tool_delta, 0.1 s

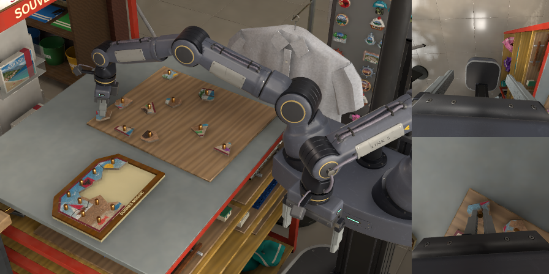R -358 1238 1655, -16 99 1, 1 0 100, 10. L 216 1045 935, 0 100 0, -78 0 62, 110. Base. Camera 1281, -1 63 77, 100 1 0

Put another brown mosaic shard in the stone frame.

R504479471499500506490 L500499500500500500500 B500500500
